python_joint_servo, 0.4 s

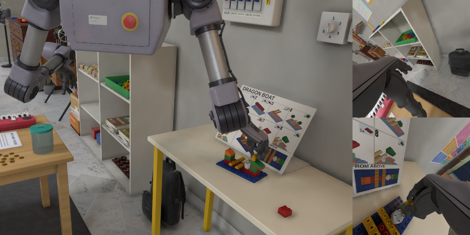R joints -25 20 103 -18 -93 116, 214 -488 89, 0 -4 -100, -32 -95 4, 9, tips 15 35 124, 22 60 125, 5 58 125, -12 42 57, -28 39 53. L joints 1 25 109 21 -71 9, 487 386 219, 0 0 -100, -100 0 0, 96, tips 15 12 123, 26 -105 124, 5 -106 125, -16 -106 122, -40 -102 103. Torso joints 547. Base. Camera -952 -258 647, 94 8 -34, 10 -99 5
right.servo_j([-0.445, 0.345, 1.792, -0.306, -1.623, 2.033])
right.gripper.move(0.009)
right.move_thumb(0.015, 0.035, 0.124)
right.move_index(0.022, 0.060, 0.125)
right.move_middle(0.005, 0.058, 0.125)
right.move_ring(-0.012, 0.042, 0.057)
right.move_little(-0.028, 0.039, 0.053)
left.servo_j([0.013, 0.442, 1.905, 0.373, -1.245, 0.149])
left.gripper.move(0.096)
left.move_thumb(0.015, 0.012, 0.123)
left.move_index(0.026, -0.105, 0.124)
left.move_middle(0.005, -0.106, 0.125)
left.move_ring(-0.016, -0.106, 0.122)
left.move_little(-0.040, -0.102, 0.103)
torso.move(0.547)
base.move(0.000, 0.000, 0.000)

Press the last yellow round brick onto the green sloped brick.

right.servo_j([-0.446, 0.348, 1.796, -0.304, -1.627, 2.032])
right.gripper.move(0.012)
right.move_thumb(0.015, 0.034, 0.124)
right.move_index(0.022, 0.062, 0.125)
right.move_middle(0.005, 0.059, 0.125)
right.move_ring(-0.012, 0.043, 0.056)
right.move_little(-0.028, 0.040, 0.052)
